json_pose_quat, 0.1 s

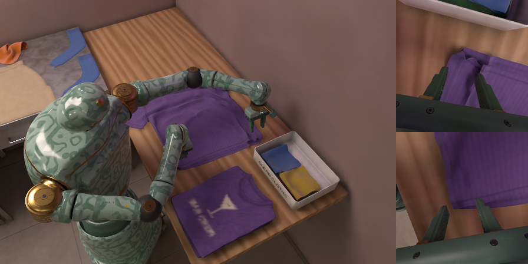R 331 204 870, -12 16 -98, 67 74 4, 48. L 599 487 871, 8 -7 -99, -66 -75 0, 48. Base. Camera 733 -491 1984, -26 59 -77, 93 37 -3
{"right": {"position": [0.331, 0.204, 0.870], "rotation": [0.084, -0.357, -0.929, -0.055], "gripper": 0.048}, "left": {"position": [0.599, 0.487, 0.871], "rotation": [0.019, 0.934, -0.354, 0.049], "gripper": 0.048}, "base": [0.000, 0.000, 0.000]}

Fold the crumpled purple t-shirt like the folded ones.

{"right": {"position": [0.326, 0.205, 0.844], "rotation": [0.149, -0.352, -0.922, -0.064]}, "left": {"position": [0.608, 0.491, 0.846], "rotation": [0.012, 0.934, -0.354, 0.037]}}
